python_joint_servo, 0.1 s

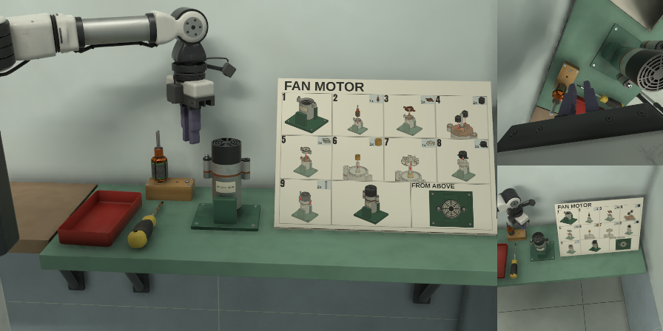R joints -16 98 90 81 82 92 -15, 777 -245 147, 0 1 -100, -76 -65 0, 15. Torso joints 626. Camera -285 -422 472, 94 5 -34, 6 -100 0
arm.servo_j([-0.279, 1.708, 1.567, 1.409, 1.438, 1.603, -0.270])
arm.gripper.move(0.015)
torso.move(0.626)

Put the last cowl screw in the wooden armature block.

arm.servo_j([-0.281, 1.725, 1.554, 1.446, 1.420, 1.613, -0.790])
arm.gripper.move(0.019)
torso.move(0.628)
